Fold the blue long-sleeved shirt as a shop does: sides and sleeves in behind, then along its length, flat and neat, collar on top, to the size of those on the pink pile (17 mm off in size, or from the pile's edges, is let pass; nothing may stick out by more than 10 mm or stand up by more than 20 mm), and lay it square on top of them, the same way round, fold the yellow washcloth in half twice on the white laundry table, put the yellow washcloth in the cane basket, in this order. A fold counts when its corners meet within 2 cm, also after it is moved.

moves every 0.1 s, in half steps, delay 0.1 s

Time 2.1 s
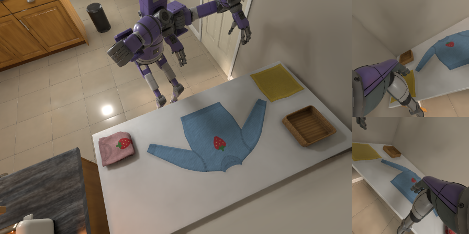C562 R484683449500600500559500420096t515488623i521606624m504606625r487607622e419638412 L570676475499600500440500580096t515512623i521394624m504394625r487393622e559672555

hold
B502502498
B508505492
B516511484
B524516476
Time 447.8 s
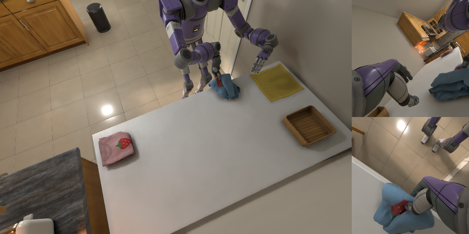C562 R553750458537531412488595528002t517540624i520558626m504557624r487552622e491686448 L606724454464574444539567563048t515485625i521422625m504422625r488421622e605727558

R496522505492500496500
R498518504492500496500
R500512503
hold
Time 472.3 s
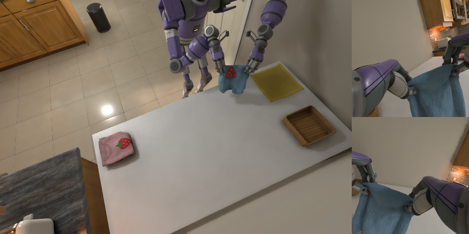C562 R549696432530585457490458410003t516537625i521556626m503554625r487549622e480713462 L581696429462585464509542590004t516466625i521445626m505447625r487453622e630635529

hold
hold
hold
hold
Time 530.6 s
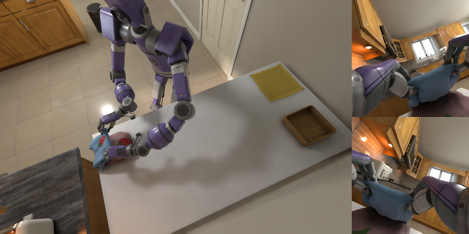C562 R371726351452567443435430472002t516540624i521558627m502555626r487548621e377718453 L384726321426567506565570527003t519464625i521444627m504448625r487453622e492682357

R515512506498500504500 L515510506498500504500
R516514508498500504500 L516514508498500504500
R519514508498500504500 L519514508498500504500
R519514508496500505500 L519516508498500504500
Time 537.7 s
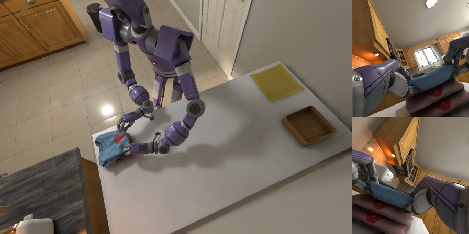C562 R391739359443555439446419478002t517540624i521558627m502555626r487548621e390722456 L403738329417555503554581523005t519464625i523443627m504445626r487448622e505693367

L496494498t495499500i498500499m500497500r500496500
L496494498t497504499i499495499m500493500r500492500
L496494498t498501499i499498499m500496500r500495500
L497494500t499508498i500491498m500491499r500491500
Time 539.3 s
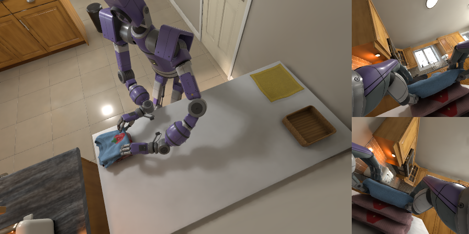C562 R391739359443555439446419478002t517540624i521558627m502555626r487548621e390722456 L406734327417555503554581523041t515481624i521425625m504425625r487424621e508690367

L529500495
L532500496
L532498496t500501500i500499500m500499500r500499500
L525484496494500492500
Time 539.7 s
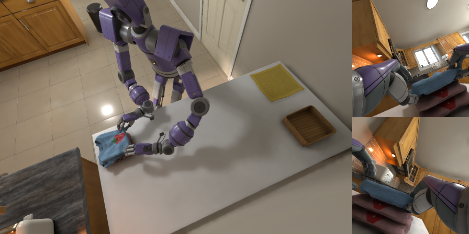C562 R391739359443555439446419478002t517540624i521558627m502555626r487548621e390722456 L413734326417555503554581523042t515481624i521425625m504425625r487424621e512689367

L515470496489500483500t500502500m500499500r500499500
L509462496487500480500m500499500r500499500
L506462495486500478500t500502500i500498500m500498500r500498500
L505462494483500475500
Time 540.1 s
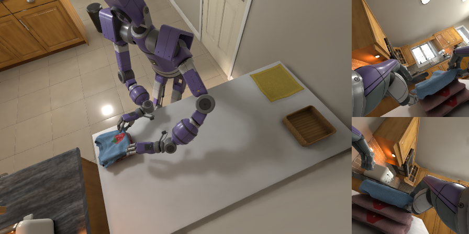C562 R391739359443555439446419478002t517540624i521558627m502555626r487548621e390722456 L416728325424565498564575517044t515483624i521424625m504424625r487423621e519679366

L502464493485498474500
L498468491494494472500t500501500m500499500r500499500
L495472486504490472500t500502500i500499500m500499500r500499500
L489474483507488472500
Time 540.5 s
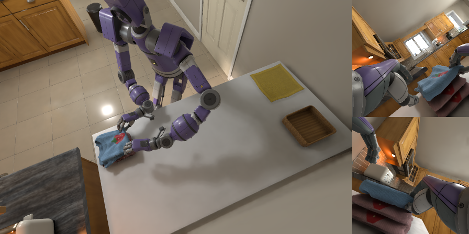C562 R391739359443555439446419478002t517540624i521558627m502555626r487548621e390722456 L416721323442581490579559515048t515485624i521422625m504422625r487421621e522667363

L485476481508486471500i500498500m500499500r500499500
L481476482508486471500m500499500r500499500
L480478480507486472500
L487484482503490478500
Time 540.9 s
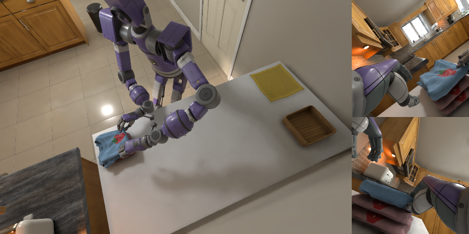C562 R391739359443555439446419478002t517540624i521558627m502555626r487548621e390722456 L414717319458590491587543525050t515486624i521420625m504421625r487420621e512648355

L499492488
L502498496500498497500
hold
Le493488498
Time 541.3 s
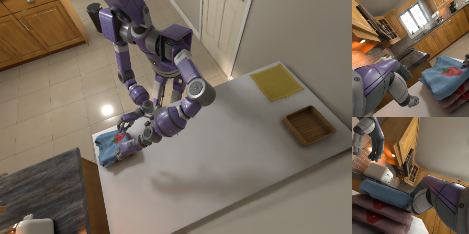C562 R391739359443555439446419478002t517540624i521558627m502555626r487548621e390722456 L413716317465593490588536529050t515486624i521420625m504420625r487420621e509642354

hold
hold
hold
Le497490500
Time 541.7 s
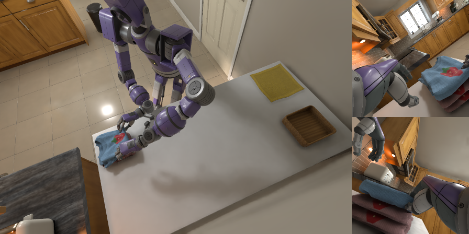C562 R391739359443555439446419478002t517540624i521558627m502555626r487548621e390722456 L413715317465593490589536529050t515486624i521420625m504420625r487420621e508641354

hold
Le492486499
hold
L499498498500500497500t500501500m500499500r500499500e486480498
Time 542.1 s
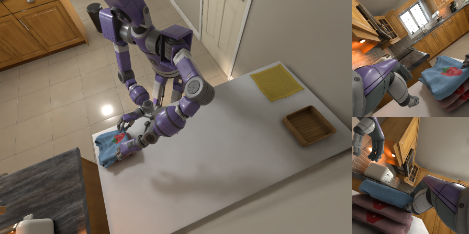C562 R391739359443555439446419478002t517540624i521558627m502555626r487548621e390722456 L413715317465593490588537529050t515486624i521420625m504420625r487420621e507639354

L494498499504496492500e475470497
L488490491503492488500
Re500500500 L485488487502490483500e476482495
L484490492505492481500e477492500
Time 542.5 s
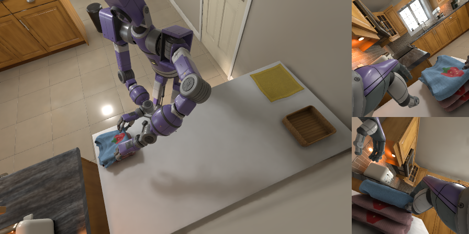C562 R391739359443555439446419478002t517540624i521558627m502555626r487548621e390722456 L411714315474596490590528534051t515486624i521420625m504420625r487419621e501633353

L478484494510490477500e469486496
L473480491513486475500e458488494
L470482490513486475500e455494494
L470484490512486476500e447498493
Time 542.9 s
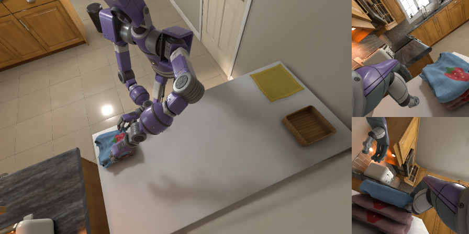C562 R391739359443555439446419478002t517540624i521558627m502555626r487548621e390722456 L406710314492600497589508544051t515486624i521420625m504420625r487419621e493631352

L470488490512486476500e445502494
L471486492510486477500e449506496
L474490495510488480500e452512496
L478488494506492485500e459508499
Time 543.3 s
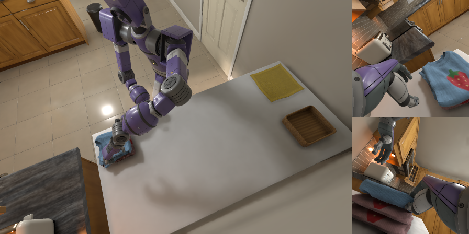C562 R391739359443555439446419478002t517540624i521558627m502555626r487548621e390722456 L401708313507600505585491552051t515486624i521420625m504420625r487419621e481633351

hold
hold
hold
hold
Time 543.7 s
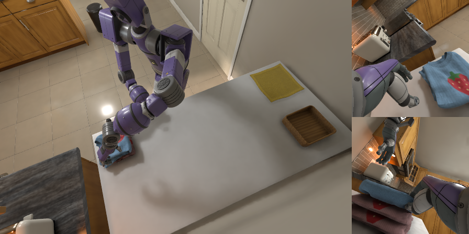C562 R391739359443555439446419478002t517540624i521558627m502555626r487548621e390722456 L400707313512599508583486553051t515486624i521420625m504420625r487419621e479633351

hold
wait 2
R500496500
R497494500t502529486i499478491m502490495r500501500
R496492498t499511495i500491496m502499498r500508501
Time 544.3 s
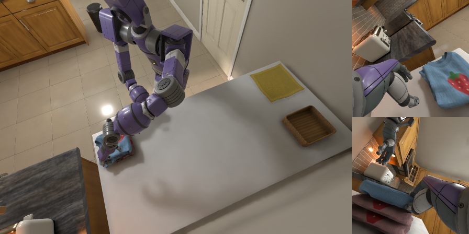C562 R391738359443555439446419478002t517540624i520558627m503555626r487548621e389722456 L400707313512599508583486553051t515486624i521420625m504420625r487419621e479633351

R496494498t498500499i501497498m501501499r500508500
R496494498t498492500i503504498m501508499r500512500
R496494498t498496501i501499499m500503500r500504500
R496494498t498492500i501505499m501508500r500507500
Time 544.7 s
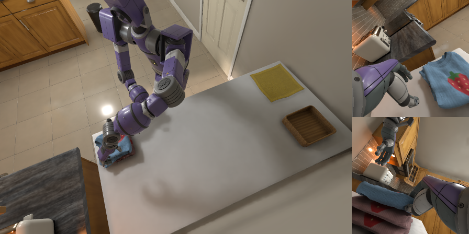C562 R390737359443555439446419478012t515533624i521560625m504560625r487559622e389722456 L400707313512599508583486553051t515486624i521420625m504420625r487419621e479633351

R496496498t499495500i500503500m500503500
R497494500t500490499i500508500m500507500r500509500
R497494500t500499500i499502500m500501500r500503500
R496494498t501496500i499506500m500506500r500507500
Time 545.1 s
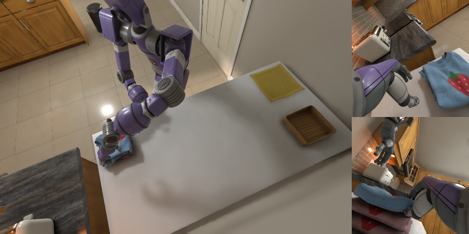C562 R389736359443555439446419478025t514526624i521566625m504566625r487566622e388722456 L400707313512599508583486553051t515486624i521420625m504420625r487419621e479633351

R496494498t501499500i500503500m500503500r500503500
R496494498t500493500i500508500m500508500r500508500
R497496500t500494500i500507500m500507500r500507500
R501498504i500505500m500505500
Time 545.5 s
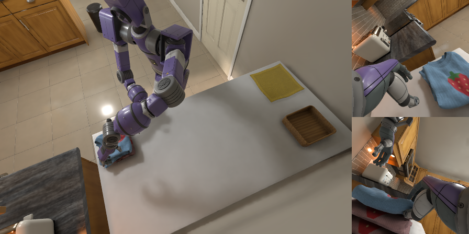C562 R389735358443555439446419478035t515522624i521571625m504572625r487572622e387722456 L400707313512599508583486553051t515486624i521420625m504420625r487419621e479633351

R506498508
R508498511
R511500514
R511502517
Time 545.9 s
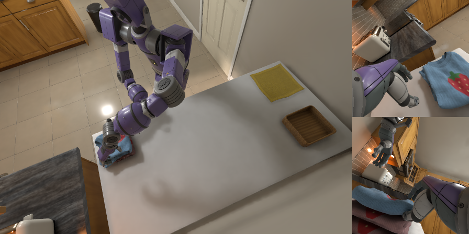C562 R390734360443555439446419478041t515519624i521575625m504575625r487576622e388722457 L400707313512599508583486553051t515486624i521420625m504420625r487419621e479633351

R513500520
R517498522
R518500524
R518500527
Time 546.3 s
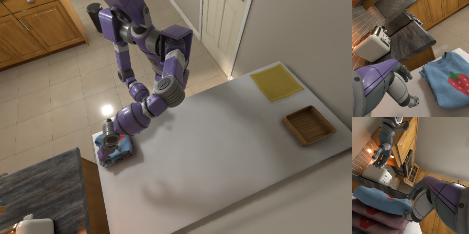C562 R393734365443555439446419478041t515519624i521575625m504575625r487576622e389724461 L400707313512599508583486553051t515486624i521420625m504420625r487419621e479633351

R517498525501500502500t500499500i500501500m500501500e498502511
R511494517506496501500
R503488508510492500500r501501500
R496484508511490502500t500499500
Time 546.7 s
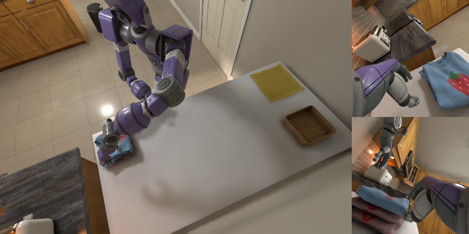C562 R396733369444556439447419474042t515518624i521576625m504576625r487576622e387724463 L400707313512599508583486553051t515486624i521420625m504420625r487419621e479633351

R493482510512488503500t500499500i500501500m500501500r500501500
R492480513515486503500
R492480519515486503500t500498500i500502500m500502500r500501500
R490480523515486503500i500501500m500501500
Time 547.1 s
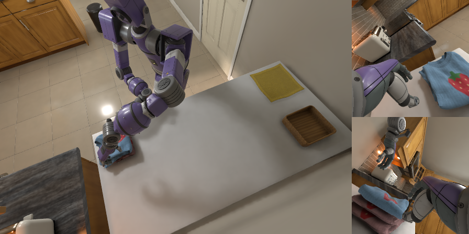C562 R395729372449562441452422461044t515518624i521576625m504577625r487577622e380723468 L400707313512599508583486553051t515486624i521420625m504420625r487419621e479633351

R488480524515486503500i500501500m500501500r500501500
R482478529513486500500
R477476533513484498500
R465478537512482496500e433474541
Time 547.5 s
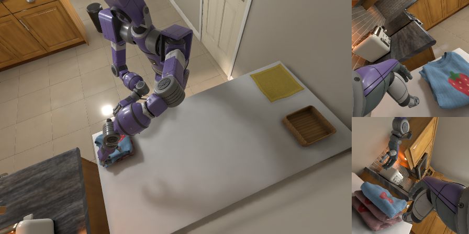C562 R392725378454568442457426447047t515516624i521577625m504578625r487578622e371721475 L400707312512599508583486553051t515486624i521420625m504420625r487419621e479633351

R453478541509482496500e419462552
R446478541508482494500e418452557
R447480540508482494500e422444557
R449482536509484496500
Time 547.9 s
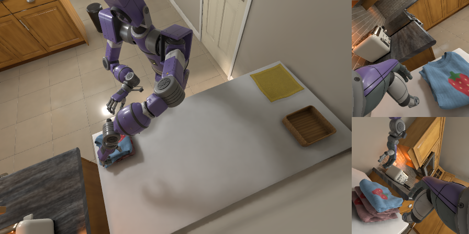C562 R382720387466574442463432436047t515516624i521577625m504578625r487578622e353711487 L399707313512599508583486553051t515486624i521420625m504420625r487419621e479633351

R452484529509488496500
R451486528509488496500
R451488525508488497500
R453492521508490497500
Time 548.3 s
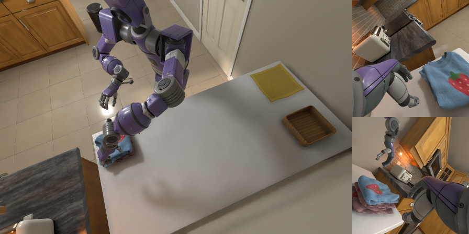C562 R370717394475579444469439428047t515516624i521578625m504578625r487578622e341696497 L400707313512599508583486553051t515486624i521420625m504420625r487419621e479633351

R459496516505492496500
R474496509503494498500
hold
R499500498
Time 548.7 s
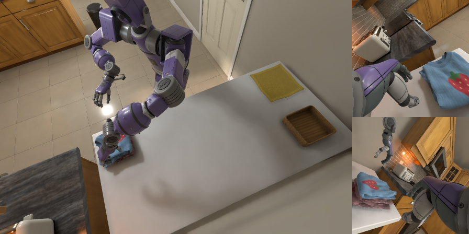C562 R365716396479581445471441424047t515516624i521578625m504578625r487578622e337688502 L400707313512599508583486553051t515486624i521420625m504420625r487419621e479633351

hold
hold
B500499502
B501496505
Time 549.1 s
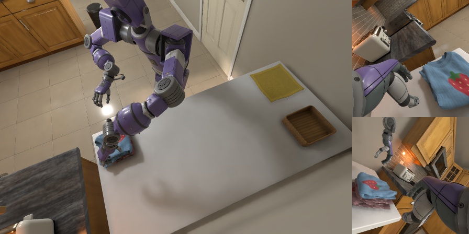C562 R365716396479581445471441424047t515516624i521578625m504578625r487578622e337688502 L400707312512599508583486554051t515486624i521420625m504420625r487419621e479633351

B502493508
B503490511
B504487515
B505485518
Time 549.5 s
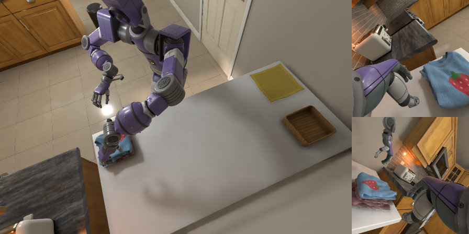C562 R363716394481581444474441423047t515516624i521578625m504578625r487578622e331688500 L401707312512599508581486557051t515486624i521420625m504420625r487419621e479633353

B506482521
B507479524
B508477527
B509476529
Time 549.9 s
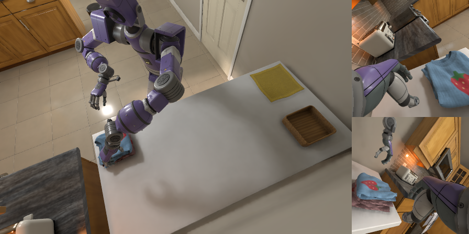C562 R359716390485581443480441422047t515516624i521578625m504578625r487578622e320688493 L403707311511599509576486563051t515486624i521420625m504420625r487419621e478633358

B510473532
B510471534
B510470536
B511468538
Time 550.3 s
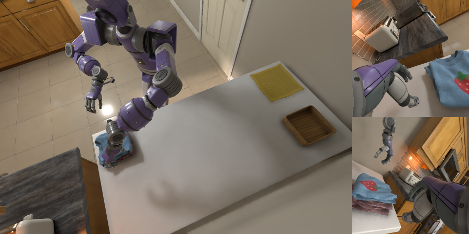C562 R354716384491581442489441420047t515516624i521578625m504578625r487578622e305688483 L406707310510599510569486571051t515486624i521420625m504420625r487419621e476633364

B512466540
B513464542
B513464543
B513463544
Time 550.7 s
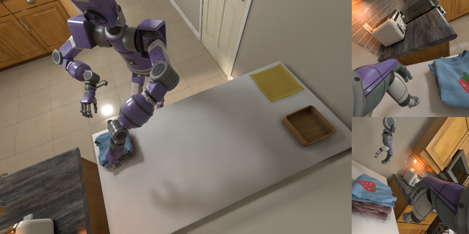C562 R349716377498581441498441419047t515516624i521578625m504578625r487578622e288688468 L410707310509599511561486578051t515486624i521420625m504420625r487419621e472633372

B514463544
B514462546
B514462546
B514461546
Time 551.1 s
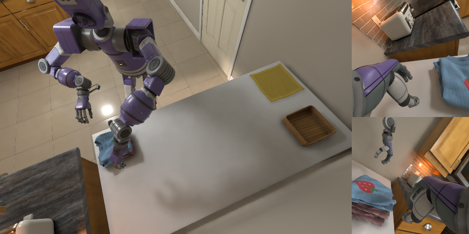C562 R345716368506581442509441420047t515516624i521578625m504578625r487578622e272688449 L414707309507599512549486586051t515486624i521420625m504420625r487419621e467633380

B514460546
B514461545
B514462545
B514463544
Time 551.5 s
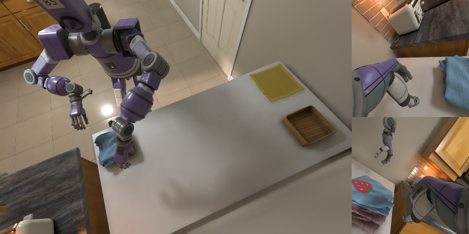C562 R342716357515581443521441422047t515516624i521578625m504578625r487578622e258688428 L419707310505599513535486592051t515486624i521420625m504420625r487419621e461633387

B513464544
B512465542
B512466540
B511468537
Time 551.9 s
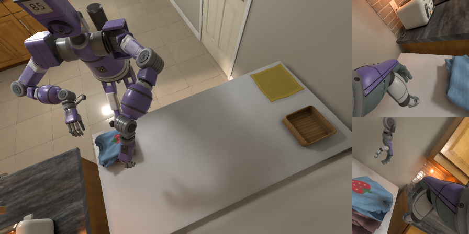C562 R340716348521581445530441425047t515516624i521578625m504578625r487578622e248688407 L423707311504599514525486596051t515486624i521420625m504420625r487419621e455633393

B511470536
B510471535
B509473532
B509475529
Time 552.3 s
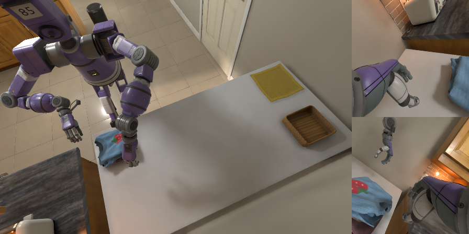C562 R340716340527581448538441428047t515516624i521578625m504578625r487578622e242688389 L426707312502599514514486598051t515486624i521420625m504420625r487419621e449633397

B508478526
B507480524
B506482521
B505484518
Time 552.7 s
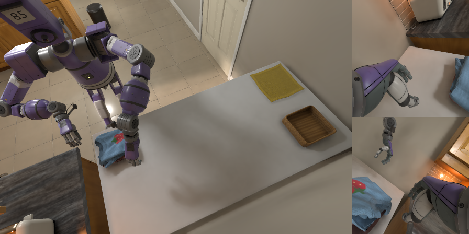C562 R340716334531581450544441432047t515516624i521578625m504578625r487578622e239688376 L428707313501599514506486599051t515486624i521420625m504420625r487419621e445633399

B504487515
B503491512
B502493508
B501496505
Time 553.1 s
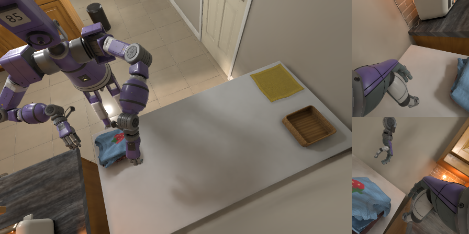C562 R341716332533581451546441433047t515516624i521578625m504578625r487578622e237688369 L429707313500599514503486599051t515486624i521420625m504420625r487419621e443633400

hold
hold
hold
L501500502
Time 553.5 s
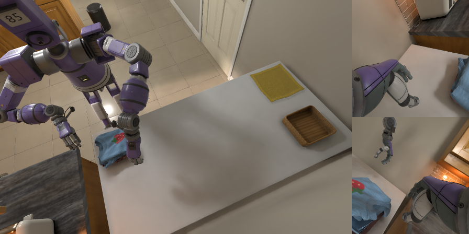C562 R341716332533581451546441433047t515516624i521578625m504578625r487578622e237688369 L430707314500599514503486599051t515486624i521420625m504420625r487419621e443633401

R500500500 L501500502 B500500499
R503500500500498500500 L502500503500498500500 B500500498
L504500505 B501501496
R503500500500498500500 L505500506500498500500 B501502495
